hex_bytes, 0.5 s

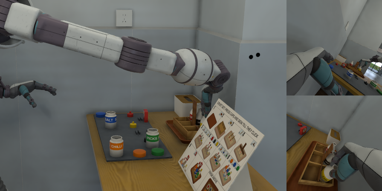R 307 552 1850, 0 100 5, 6 -5 100, 14, tips 22 38 153, 34 70 155, 9 74 154. L -477 533 1982, 85 38 -37, -49 29 -82, 119, tips 21 14 152, 30 -130 154, 6 -130 154. Base. Camera 672, 1 25 97, 100 -2 0

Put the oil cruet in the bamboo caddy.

807809692800800800D9D7E470C84481B89B83580B876829800800800800800800000800800800800800800800800800800800800
